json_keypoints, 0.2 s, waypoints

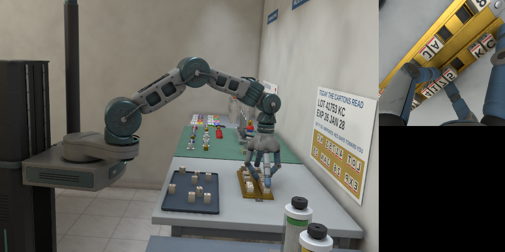R 676 114 37, 0 -3 -100, 100 10 0, 17, tips 0 -18 157, 116 0 145, 0 18 157, -117 0 144. Base. Camera 570 -1082 437, -13 97 -19, 99 14 5
{"arm": {"points": [675.7, 118.3, 157.1, 657.1, 112.2, 37.2, 694.3, 115.9, 37.1], "thumb": [0.0, -18.0, 157.4], "index": [116.4, 0.0, 144.6], "middle": [0.0, 18.4, 157.4], "ring": [-117.1, 0.0, 144.1]}, "base": [0.0, 0.0, 0.000]}

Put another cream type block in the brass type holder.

{"arm": {"points": [675.6, 118.5, 157.9, 656.8, 112.5, 38.0, 694.5, 116.2, 37.9], "thumb": [0.0, -19.0, 157.5], "index": [116.3, 0.0, 144.7], "middle": [0.0, 19.4, 157.4], "ring": [-117.0, 0.0, 144.2]}}
